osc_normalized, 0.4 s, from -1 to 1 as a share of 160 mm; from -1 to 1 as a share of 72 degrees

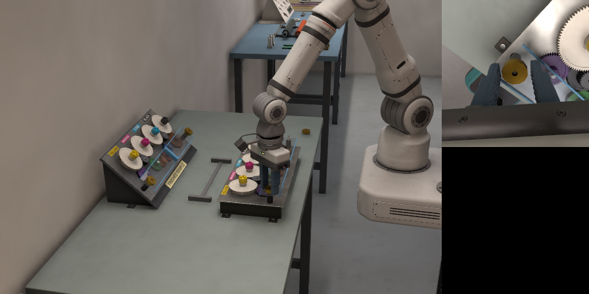R 395 282 93, 0 0 -100, 77 -64 0, 35. Base. Camera 105 1619 823, 28 -87 -41, -96 -29 -3

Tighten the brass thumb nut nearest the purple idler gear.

[0.001, 0.002, -0.004, 0.000, 0.001, 0.629, 0.36, 0.000, 0.000, 0.000]
